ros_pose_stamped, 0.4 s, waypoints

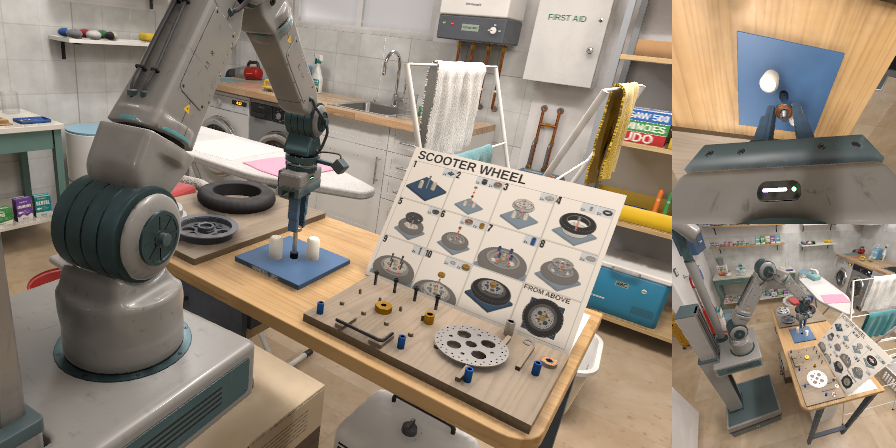R 541 66 93, -1 0 -100, -99 -16 1, 24. Base. Camera -304 -491 482, 82 45 -35, 51 -85 10
pose: {position: {x: 0.5408, y: 0.0661, z: 0.0935}, orientation: {x: 0.763, y: -0.646, z: -0.004, w: 0.003}}
gripper: {position: 0.0243}
base: {forward: 0.0000, left: 0.0000, turn_left: 0.000}

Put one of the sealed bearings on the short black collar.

pose: {position: {x: 0.5409, y: 0.0663, z: 0.0444}, orientation: {x: 0.763, y: -0.647, z: -0.004, w: 0.002}}
gripper: {position: 0.0000}
